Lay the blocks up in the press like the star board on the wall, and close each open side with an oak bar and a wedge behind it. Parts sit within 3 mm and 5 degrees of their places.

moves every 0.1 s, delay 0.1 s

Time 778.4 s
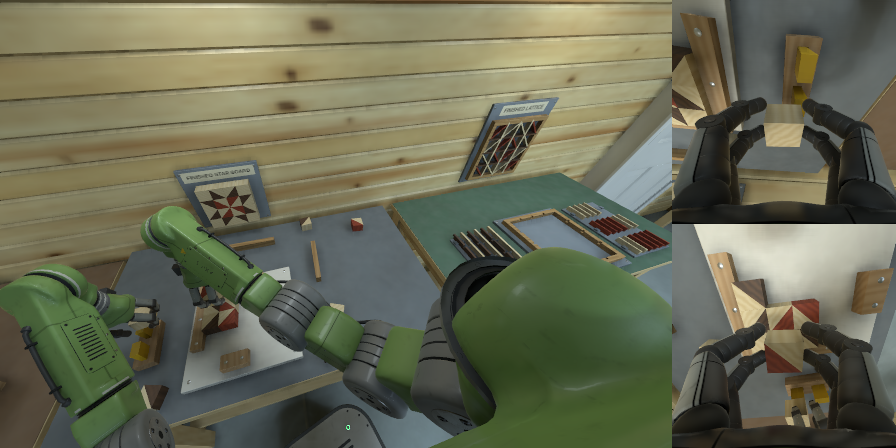C545 R417647329500600499518499402039t518472646i518527647m482528646r482472646e483604294 L372652310492598519408500461039t518527646i518473646m482472647r482528647e424624246

Rm500482495 B500499501
Rr500517496 B500498501
B499496502
B498494503
B498493504
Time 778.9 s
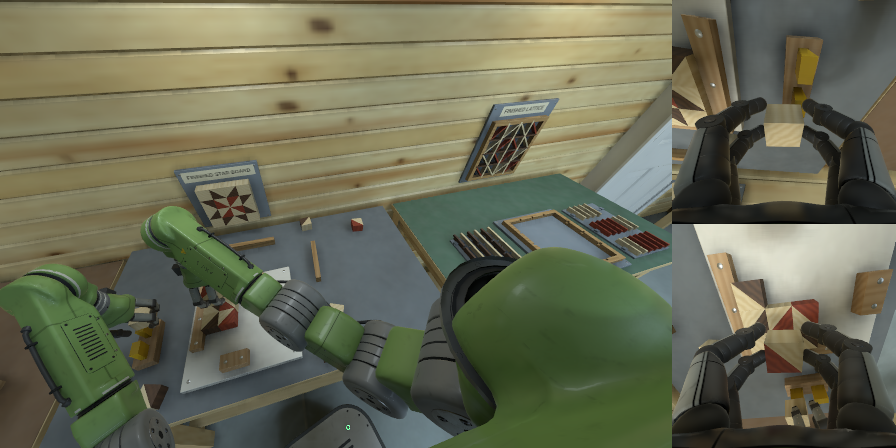C545 R417647329500600499518499402039t518472646i518527647m482528646r482472646e484604294 L372653310492598519408500461039t518527646i518473646m482472647r482528647e425624246

B498492504
Rm500481495 Lr500482494 B497491504
B497490505
Rr500518495 B497490505
B497490505
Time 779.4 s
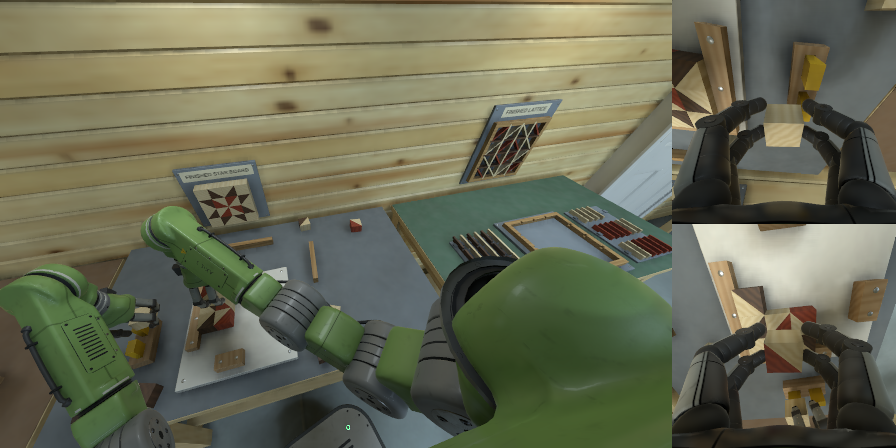C545 R417647329500600499518499402039t518472646i518527647m482527646r482472647e483604294 L372652310492598519408500461039t518527646i518473646m482472647r482528647e425625246

Rm500482495 B497490505
Rr500519495 Lm500519494 B497490506
B497491505
B498492504
B498493504
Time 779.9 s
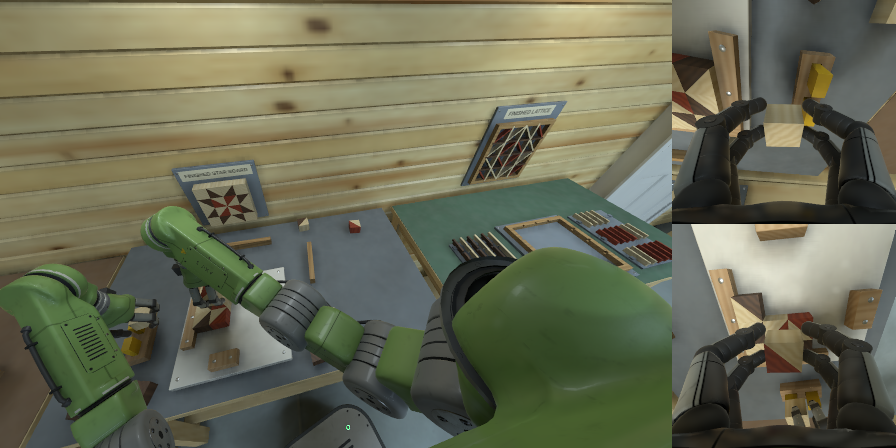C545 R417647329500600499518499402039t518472646i518527647m482527646r482472647e483604294 L372652310492598519408500461039t518527646i518473646m482472647r482528647e424624246

B498494504
B498495503
B499496502
hold
Rr500520495
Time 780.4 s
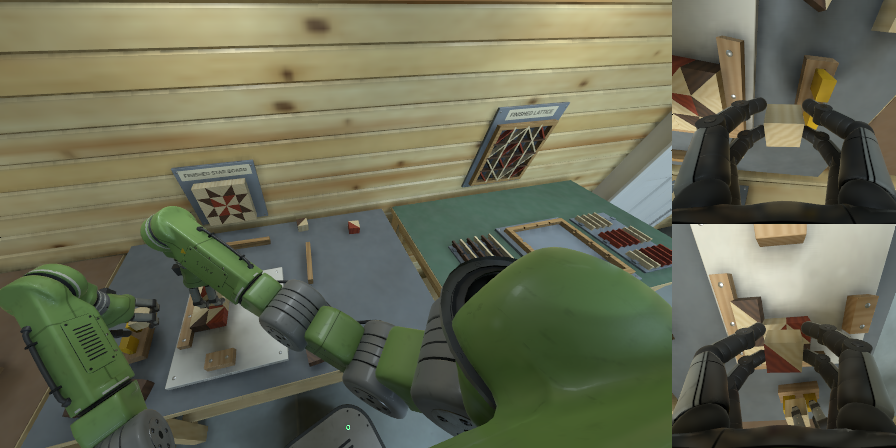C545 R417647329500600499518500402039t518472646i518527647m482527646r482472647e483604294 L372652310492598519408500461039t518527646i518473646m482472646r482528647e424624246

B500499500
B499497501
B499495502
B498494503
Lr500481494 B498493504
